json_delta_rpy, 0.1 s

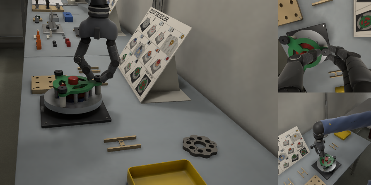R 557 -504 118, 0 0 -100, 83 -56 0, 20, tips 0 -22 176, 15 20 178, -15 20 177. Base. Camera 141 -1259 450, 56 72 -41, 81 -58 8

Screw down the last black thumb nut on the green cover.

{"arm": {"grip": 0.16}}
